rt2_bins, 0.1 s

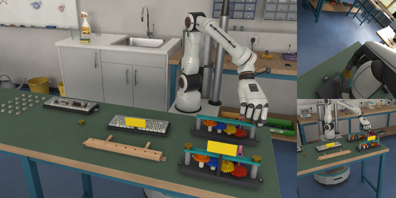R 480 358 942, 0 1 -100, 92 39 0, 10, tips 25 44 154, 25 87 156, 9 64 89, -15 61 80, -31 59 72. Base. Camera 1560 249 1513, -86 -30 -41, -32 95 0

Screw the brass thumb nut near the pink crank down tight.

0 127 128 128 128 129 104 255 128 128 128 128 128 128 128 128 128 128 128 128 128 128 128 128 128 128
